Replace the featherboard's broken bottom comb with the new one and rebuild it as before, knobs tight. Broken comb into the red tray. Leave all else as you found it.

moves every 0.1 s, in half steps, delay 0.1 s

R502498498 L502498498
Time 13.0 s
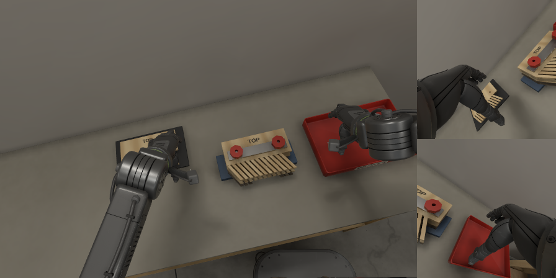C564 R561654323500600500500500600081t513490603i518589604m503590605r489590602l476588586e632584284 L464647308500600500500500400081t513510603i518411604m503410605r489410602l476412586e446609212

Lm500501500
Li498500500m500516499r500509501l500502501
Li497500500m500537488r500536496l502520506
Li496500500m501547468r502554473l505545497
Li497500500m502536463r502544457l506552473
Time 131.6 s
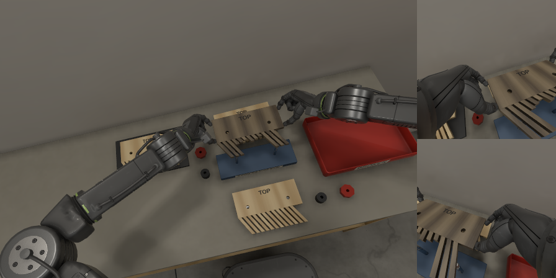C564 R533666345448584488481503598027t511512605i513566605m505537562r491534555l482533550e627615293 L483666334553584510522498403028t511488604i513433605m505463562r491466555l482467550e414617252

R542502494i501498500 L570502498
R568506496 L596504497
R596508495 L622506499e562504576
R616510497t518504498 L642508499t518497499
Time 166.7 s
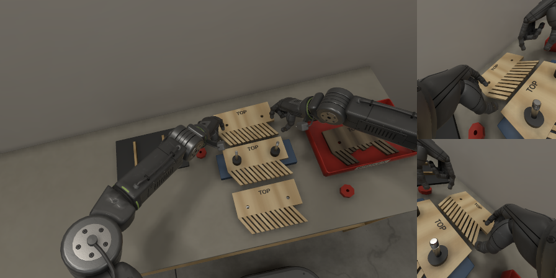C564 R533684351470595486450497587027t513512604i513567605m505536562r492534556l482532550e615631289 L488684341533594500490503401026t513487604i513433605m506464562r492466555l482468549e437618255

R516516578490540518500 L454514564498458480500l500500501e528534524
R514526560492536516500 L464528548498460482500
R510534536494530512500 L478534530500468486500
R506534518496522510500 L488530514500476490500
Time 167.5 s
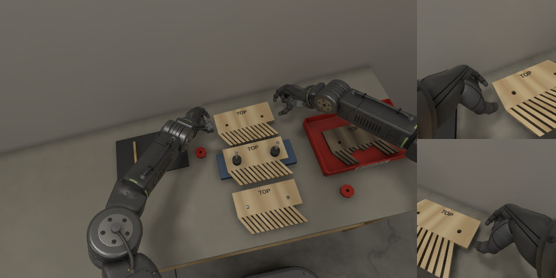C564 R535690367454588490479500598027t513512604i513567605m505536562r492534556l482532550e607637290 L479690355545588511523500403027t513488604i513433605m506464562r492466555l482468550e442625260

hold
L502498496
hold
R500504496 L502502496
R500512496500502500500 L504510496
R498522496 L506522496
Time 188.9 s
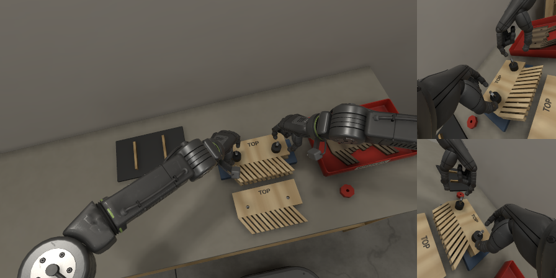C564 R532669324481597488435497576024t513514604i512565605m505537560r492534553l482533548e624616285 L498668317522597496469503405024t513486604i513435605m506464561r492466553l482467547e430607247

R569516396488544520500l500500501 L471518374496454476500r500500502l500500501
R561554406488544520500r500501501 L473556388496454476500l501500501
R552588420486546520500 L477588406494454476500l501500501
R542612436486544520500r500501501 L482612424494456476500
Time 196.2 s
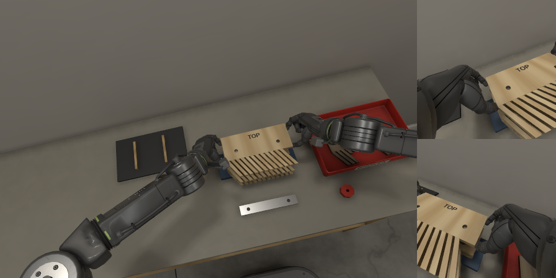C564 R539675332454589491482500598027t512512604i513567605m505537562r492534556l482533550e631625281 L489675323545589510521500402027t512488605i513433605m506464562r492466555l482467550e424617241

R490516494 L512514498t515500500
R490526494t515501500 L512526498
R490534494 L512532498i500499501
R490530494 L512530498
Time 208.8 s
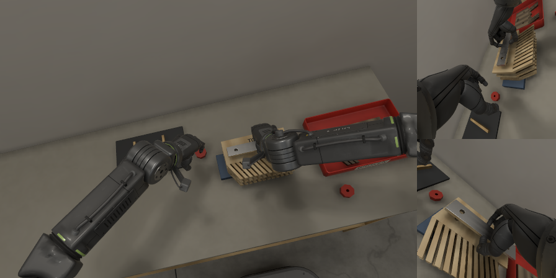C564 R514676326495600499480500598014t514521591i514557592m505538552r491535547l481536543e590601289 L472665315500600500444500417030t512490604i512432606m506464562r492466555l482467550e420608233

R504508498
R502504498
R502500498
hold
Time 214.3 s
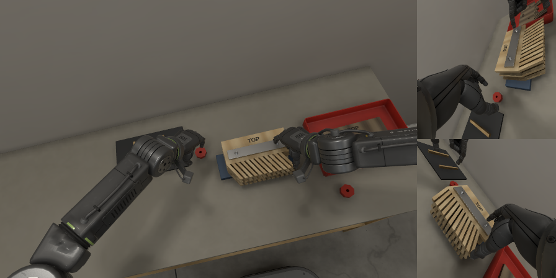C564 R534670317497600499445499584050t512496605i513581606m505537562r492534555l482533550e617598283 L472669320501600500447500415030t512490604i512432606m506464562r492466555l482467550e423609238

R596540453502446500500t500502499i500498499m500500501e614568445 L500544526500492502500
R594548455502446500500t500500499i500501499m500500501r500500501e606576441 L500548526500490500500
R592552456500446498500t500502499i500498499e596576437 L500550524500490500500
R592552456502446498500t500504500i500495500e584570434 L500552524502490500500
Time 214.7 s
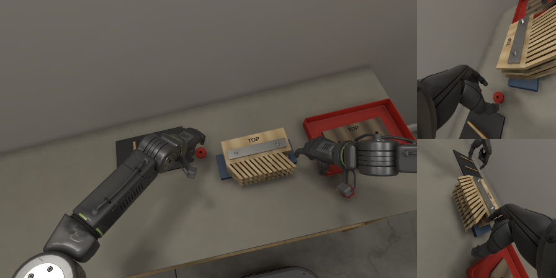C564 R549676311497600499424498565043t513501605i513577605m505536563r492534556l483533550e636608274 L471676325500600500451500413030t512490604i512432606m506464562r492466555l482467550e425612242

R592552456502446498500t500504500 L498552524502490502500
R592552456502446498500i500497500m500500499 L498550524502492500500
R588552458502448498500t500509500i500491500m500500498r500500498l500500499 L498550524500492500500
R582548462502452498500t500503500i500496500m500500499r500500499l500499500e544544442 L498548522500492500500
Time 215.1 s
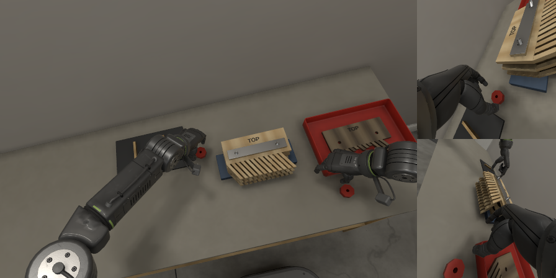C564 R564684304498600499409499540037t513505605i513572605m505537563r492534556l483533550e649618264 L471684329500600500455500411030t512490604i512432606m506464562r492466555l482467550e428615246

R568540468502460498500t500503500 L500540518
R552528474502468498500t500504500i500496500 L500530512502494500500
R532516484t500501500i500501500m500500501r500500501 L500516506
hold
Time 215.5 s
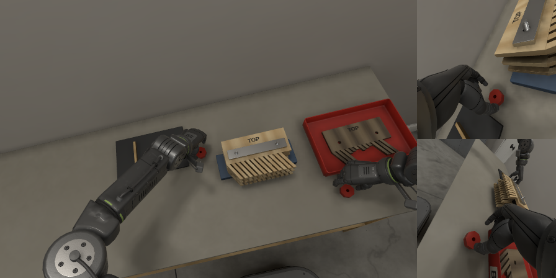C564 R575691299499600500402499519029t512510605i513567605m505536562r492534555l482532550e655624255 L471691333500600500459500409030t512490604i512432606m506464562r492466555l482467550e430619249

hold
hold
hold
hold
hold
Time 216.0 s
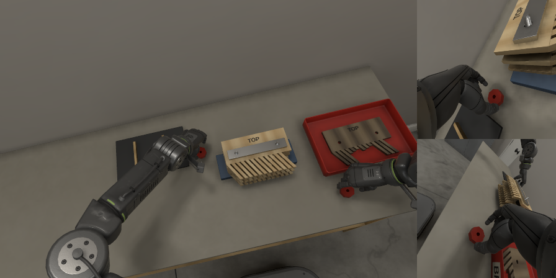C564 R577692298499600500401499514029t513510605i513568605m505536562r492534556l482532550e656624254 L471692333500600501460501409030t512490604i512432606m506464562r492466555l482467550e431619250

R498500496 L498498498
L496498498
hold
R498498498
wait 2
R498504498 L500506496500496502500
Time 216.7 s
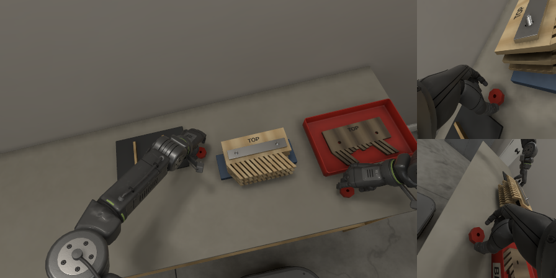C564 R577692298499600500401499514029t513510605i513568605m505536562r492534556l482532550e656624254 L471692333500600501460501409030t512490604i512432606m506464562r492466555l482467550e431619250

R498512496500502498500 L500514496498490502500
R498524496 L500524496498488502500
R500532496500504498500t500503500i500497500 L500532498498488500500t500497500i500503500
R500530498t500504500i500496500 L500532498500492500500t501496500i501504500
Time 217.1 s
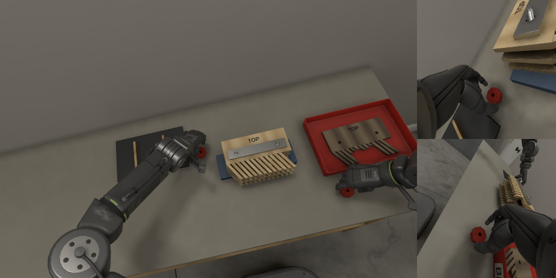C564 R577694298500600500401500515029t513510605i513568605m505536562r492534556l482532550e656625255 L471694333500600500464500407030t512490604i512432606m506464562r492466555l482467550e431619250

R500524498t501510499i501491499m500500498r500501498l500501499 L500526498t501490499i501509499m500500499r500500499l500500499
R500514498t500502500i500498500m499500500r500501500l500501500 Lt500498500i500503500m500500501r500500501l500501500
Rt500499500i500501500m500500501 Lt500501500i500499500
Ri499503500m500500501r500500501l500500501 Li500497500r500500501
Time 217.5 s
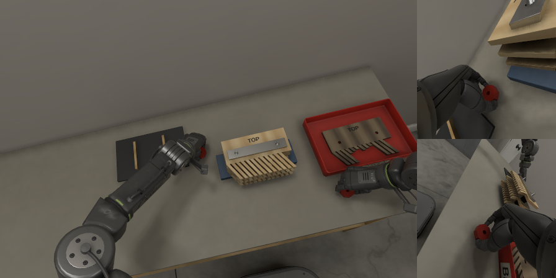C564 R577698298500600500401500516021t513516604i513563605m505536562r492534555l482533550e655626256 L471698333500600500466500406021t513484604i513437605m506464562r492466555l482467549e432621251

Rt500499500i499500500 Lt500501500i500501500
Rt500507499i500493499m500500499r500499499l500500499 Lt500498500
Rt500502500i500498500m500500499r500499500l500499500
Rt500506500i501495500l500500499
Rt500511498i501490498m500500498r500501498l500500498 Lt500498500i500503500
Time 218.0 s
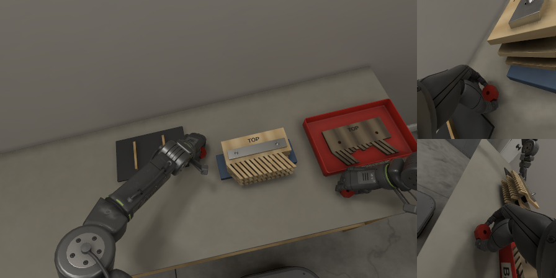C564 R577698298500600500401500516020t513516604i512562605m505536562r492534555l482533550e655626256 L471699333500600500466500406022t513485604i513437606m506464563r492466556l482468550e432621251

Rt501517496i502483496m500500497r500500497l501500498 Lt500497500i500504500
Rt501517496l501500498 Lt500490499i501511498m500500498r500500498l501499499
Rt501518496i502482496m500500497r500500498l501501498 Lt501483497i502516496m500500497l501500498
Rr500500498l500500498 Lt501482496i502518495r500500497
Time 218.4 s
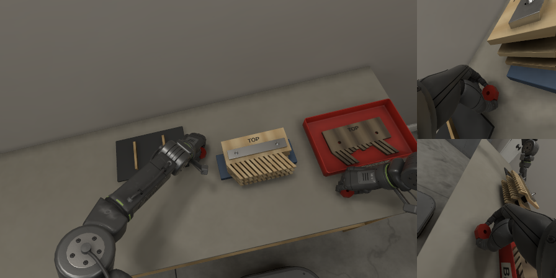C564 R577698298500600500401500516018t513519604i513561605m505536559r492534553l482533548e655626256 L471699333500600500466500406020t513484605i513439606m506464562r492466556l482467549e432621251

Rt502518496m500500497r500500498l500500498 Lt501481495i502519495m500500497l501500498
Rr500500498l500500498 Lt501482495i502517495m500500497r500500498l501500498
Rt502516496i503485496m500500497r500500498 Lt501484496i502516496r500500498
Rt501514497i502486497r500500498l500501498 Lt501485497i503515497m500500497r500500498l500500498
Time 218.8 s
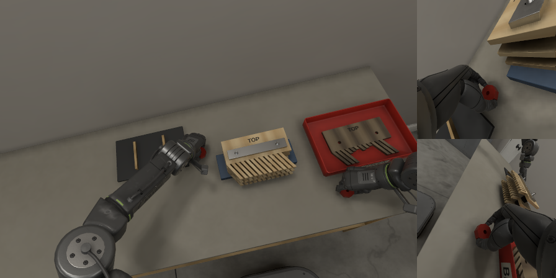C564 R577698298500600500401500516017t513519605i512561605m505537556r492534550l482533545e655626256 L471699333500600500466500406018t513482604i512440605m506464558r492467553l483467547e432621251

Rt501512497i502488497r500501498 Lt501486497r500500498l500500498
Ri501488497m500501499 Lt500487497i502514497m500500497r500500498
Rm500501499l500501499 Lt501489498i501512497r500500498l500499498
Rt501515496i501485496m500501499r499501499 Lt500490498i500511497m500499498r500499498
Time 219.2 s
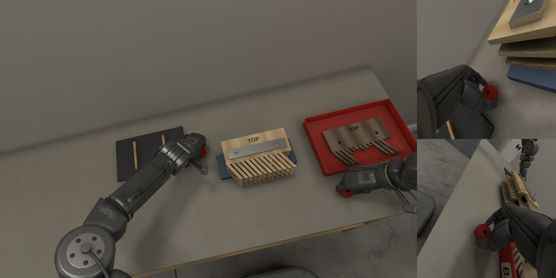C564 R577698298500600500401500516018t513518604i513561605m505537554r492534548l482534544e655626256 L471699333500600500466500406018t513482604i513440606m506464555r492467550l483467545e432621251

R498498498t502518496i502483496 Lt501491499i501509498
R496494500 L502494496l500499500
R490484504500502500500r500501499 L504484496500502500500t501489498i502511498r500499499l500499500
R476462512500506500500i502482495 L514462492500506500500t501488498
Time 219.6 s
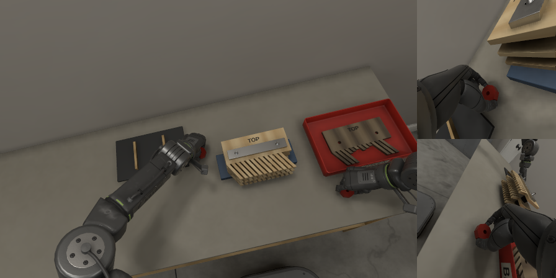C564 R577698298500600500401500516018t513519604i513561605m505538553r491535547l482535543e655626256 L471698333500600500466500406019t513483605i513440605m506463553r492466549l482466543e432621251

R460440524500510500500t501516496i502484496 L524440488500510500500l500499499
R440418536500514500500 L536418484500516500500t501489498r499499499
R426402546500516500500t501514497i502485497e458454556 L544402480500520500500e498456492
R416392550500520500500i502486497e448446564 L550392480500522500500t501490498i501510498e500452490
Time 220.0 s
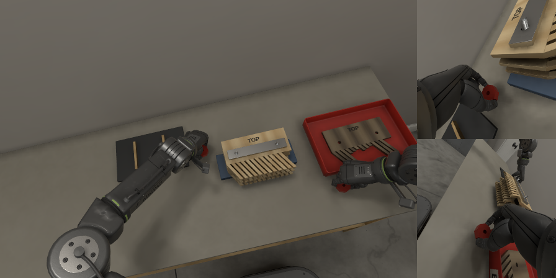C564 R572691301500600500402500520018t513519604i513561605m505538553r492536547l482535543e653623259 L474691332499600500462500407019t513483605i513440606m506463553r492465548l482465543e431618250

R412390554500520500500e440440564 L552390478500524500500t501491498i501509498r500499500e502452492
R406400557502522502500t501513497e430442566 L556400476500522500500l500500501
R400414561502520502500i501487497 L560416474500522500500
R392440567502520502500 L566442472500520500500t501487497i501512497
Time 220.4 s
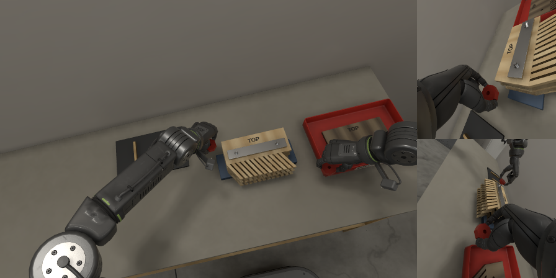C564 R559675310501600499405501531018t513519605i513561605m505538553r492536547l482535543e644615269 L482675329499600500451500413019t513483605i513440605m506463553r491464547l482465543e431610248

R384464571500520500500 L568464472498518498500t501484496i501515496
R382486573500520500500 L570486472498518498500t501483496i502516496
R388498569502520500500e382484565 L566498474500516500500l500500499
R412508554502516502500e402492549 L552508478500514500500
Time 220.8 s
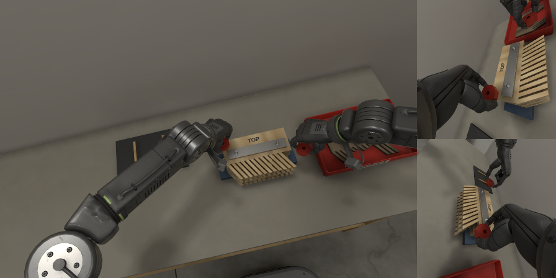C564 R541667321501600499409501541018t513519604i513561605m505538553r492536547l482535543e628608280 L492667325499600500443499418019t513482604i512440605m506463553r491464547l482465543e433607249

R438510536504512502500t501512497 L538510484t501484496
R468510520 L522508488500506500500
R486506508
Rt501514497i502486497 L504502496
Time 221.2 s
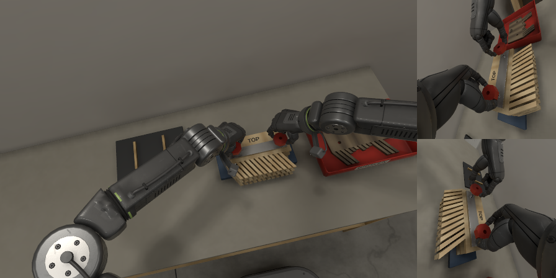C564 R529668328500600499412501547018t513518604i513561605m505538553r492536547l482535543e616607286 L499669323499600500438499422019t513482604i513440605m506463553r491464547l481465543e435607251

Rt501516496i502484496
Rt501517496i502483496
hold
hold
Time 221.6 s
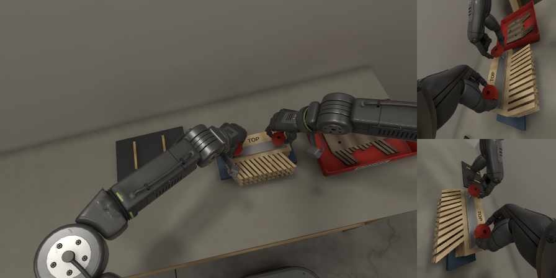C564 R529669328500600500412500548018t513518604i513561605m505538553r492536547l482535543e615607286 L499669322499600500437499422019t513482604i513440605m506463553r491464547l481465542e435607251

R502502498t501516496i502484496 L502502498
R502506498 L502504500
R502512496t501515496i502486496 L502512500
R500516496t501514497 L502516500
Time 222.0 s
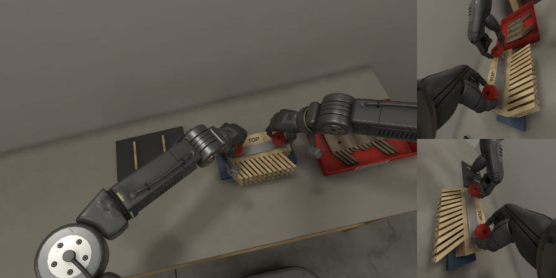C564 R529669329500600500412500548018t513518604i512561605m505538553r492536547l482535543e615607287 L499670323499600500437499422019t513482604i513440605m506463553r491464547l481465542e435607252

R500518496 L500518498
R500516498500504500500t501517496i502484496 L500514498500504500500
R500510498500520500500i502483496 L500508498500520498500
R500504498500542500500t501518496 L502504498500542500500
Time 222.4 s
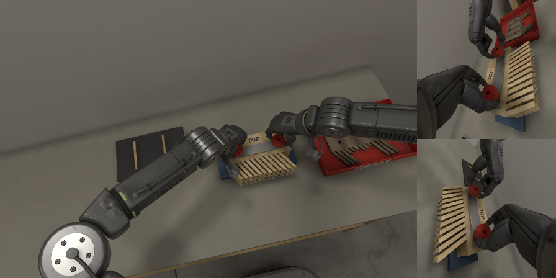C564 R529672328500600500413500549018t513518604i513560605m505538553r492536547l482535543e615609287 L499672323499600500436499423019t513483604i513440605m506463553r491464547l481465542e436608252

R502502498500574498500 L500502498500574500500
R502502498500598500500 L500502498500598500500e512570522
R502502500500616500500 L500502498500618500500
R500500500502626502500e428478512 L502502498500628498500
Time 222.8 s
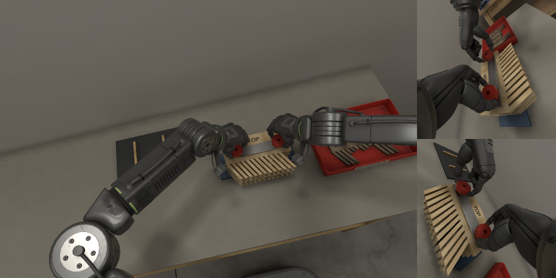C564 R529672328501600499437501578018t512519604i513561605m505538553r492536547l482535543e612604287 L499673323498600500413498451018t514482604i513440605m506463553r491464547l481465542e435616254

R500500500502628500500t502515496i502483496 L502502498500630498500
R502500500502622500500e402478513 L502502496498624496500e596520559
R502500500502590500500t502514496i502485496 L502500496498592498500t500483496i502518495m500500499
hold
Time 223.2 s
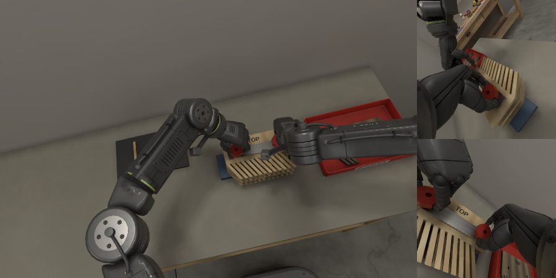C564 R529672328499600499498501600018t513518604i513560605m505538553r492536547l482535543e601601289 L500673323499600500401499516018t515482604i513440605m506463553r491464547l481465542e445624261

R502500498502522498500 L502500498500524500500
Rt502519496i501485496
Ri501484496
Ri502484496
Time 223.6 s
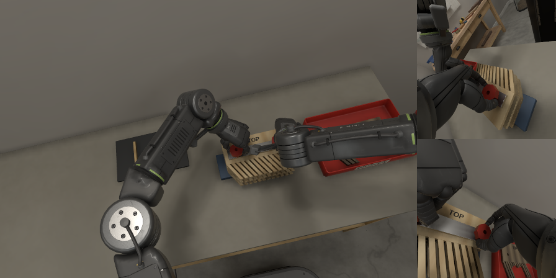C564 R529672328500600500513500599018t513518604i513560605m505538553r492536547l482535543e595600289 L500673323500600500405500532018t515482604i513440605m506463552r491464547l481465542e451623265

R502500498500502500500t502517496i502485496 Lt499487497i502513497
R502502498500504500500t502514497i502488497 L502500496500504500500t500496499i501504499e510484504
R502502498500508500500t501509498i501492498 L500500498498506500500t500501500i500499500e516478504
R502502498500504500500t500503500i500497500 L500500498498504500500t500501500e516478506
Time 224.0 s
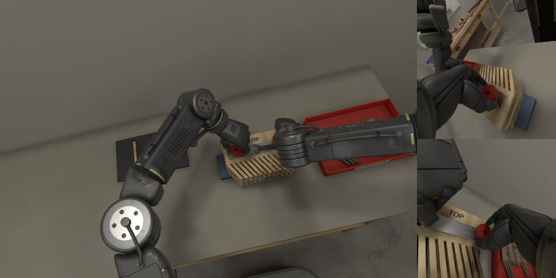C564 R529673328500600500514500599018t513518604i513560605m505538553r492536547l482535543e595600289 L500673323500600500406500533020t515483604i513440605m506463552r491464547l481465542e451623265

R500502498500492500500t500499500i500501500 L500500498498492500500i500499500e502488500
R500502498500452500500t500498500i500501500e534500496 L500498496500452500500t500501500i500499500e460482478
R498502498500410500500t500498500i500502500 L500500496500408500500t500504500i500496500
R498498496500376500500t500498500i500502500e588510488 L500498494502374500500t500504500i500496500e414448440
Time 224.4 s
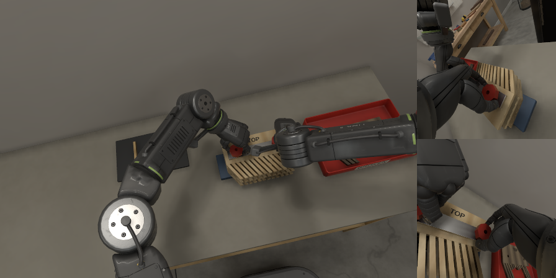C564 R529673328500600500504500600022t513516605i513562605m505538553r492536547l482535543e596600289 L500673323499600499403500523022t515485604i513437605m506463552r491464547l481465542e451619265

R500498494500360500500t500497500i500503500 L502496494502360498500t500503500
R504498494500360502500t500497500 L504494494502360498500t499501500m500501504r500501503l501502502e468394450
R504496498500368504500m500499502r500500501l500500501 L506496496502368496500m500500505l500501502
R502494502502384506500t500499500m500499505r500499503l500499503 L506496496502384496500t498500500m500499506r500502505l501502505e572344482
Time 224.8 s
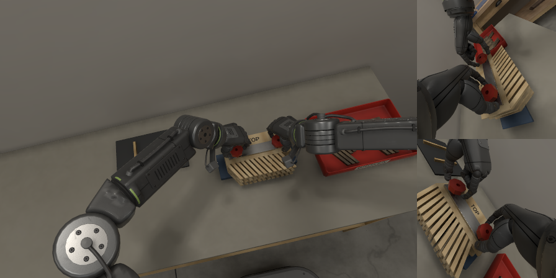C564 R529673327502600498438503578026t513513605i512565605m505538553r492536547l482535543e608602287 L500673322498600499412498452027t514488604i513434605m506463554r492464549l482466543e439609256

R502494502502406506500e534568506 L502496498502406496500m500500505r500500503l500501503e600356491
R502496500502422504500m500500504l500500502 L498494496502422498500m500500504r500499503e592394496
R502498498502432502500m500500503r500500502l500500502 L496496498500432498500m500501503r500500502l500500501e566438498
R500498498502432502500m500500503l500500502 L498498496500432498500l501500501e536474502
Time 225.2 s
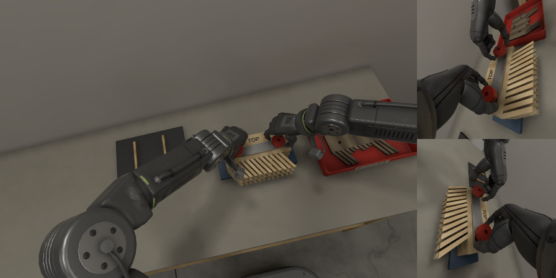C564 R529673328501600499407501537026t513512605i512566605m505537558r492535550l482534546e615610287 L500673322499600500447499415027t513488604i513434605m506463561r492465553l482467547e451587253

R500500498500414500500m500500503l501498503 L500500498500412498500l501500501e504514512
R500500498500390500500r500500502 L500498502502388500500r500500501l500500501e488546524
R500500500500368500500l501499502e416556528 L500496504504366500500r500500501l500500502e488574540
R498500500500362502500t500502500i500498500m500500501r500499504l500500502e388538529 L496494504506360500500t500498500i500502500m500500501r500501501e506580548
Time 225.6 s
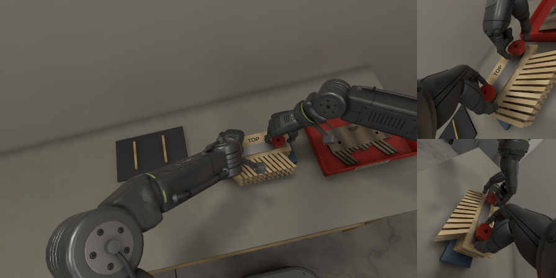C564 R529673328502600500400502491026t513512605i512566605m505537562r492535552l482533549e612619289 L500673322500600498492498400027t513488604i513434605m506464562r492465554l482467548e454586254

R498498498498390504500t500507499i501494499r500499503l500500501e398512521 L496494500504388500500t500496500i500504500
R498496496498428504500t501517497i502484497m500500498r500499500l500501499 L496496498502428500500t501486498i501513498m500500498r500500499l500500499
R500496496500468502500t502527493i503474493r500500498l501500498 Lt500496500i500503500m499500500r500500501l500500501
R502496496502496500500t503534486i505466486m500500497 L500498496500496502500t500495499i500505499r500500501l501500500
